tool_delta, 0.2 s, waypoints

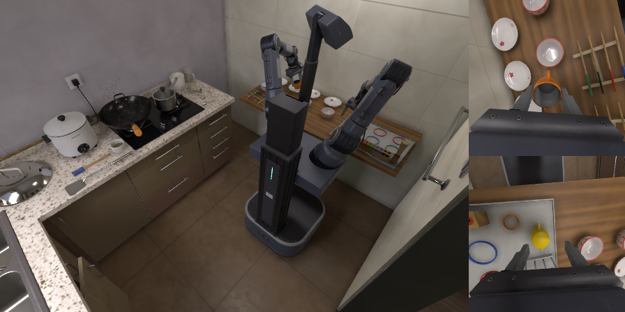R 657 931 1201, -16 98 15, -68 -21 70, 72. L 406 893 1564, 31 95 -5, -88 26 -41, 54. Base. Camera 1782, -2 72 70, 100 3 0

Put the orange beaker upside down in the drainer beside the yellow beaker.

R500505488483501500500 L527492491513510510495 B500500500
